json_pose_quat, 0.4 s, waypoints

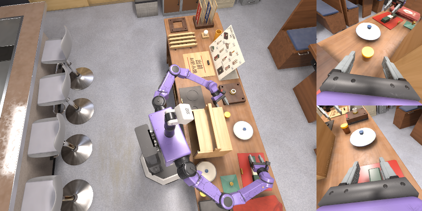R 618 -324 93, 31 78 -55, 93 -37 1, 58. L 586 123 110, 26 -79 -55, -95 -31 0, 80. Base. Camera -92 -312 1602, 11 39 -91, 94 -35 -4
{"right": {"position": [0.618, -0.324, 0.093], "rotation": [0.265, -0.728, -0.495, -0.395], "gripper": 0.058}, "left": {"position": [0.586, 0.123, 0.110], "rotation": [0.278, 0.713, -0.515, 0.385], "gripper": 0.080}, "base": [0.000, 0.000, 0.000]}

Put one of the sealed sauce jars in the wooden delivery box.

{"right": {"position": [0.655, -0.148, 0.107], "rotation": [0.301, -0.697, -0.434, -0.484]}, "left": {"position": [0.594, 0.110, 0.097], "rotation": [0.276, 0.714, -0.513, 0.389]}}
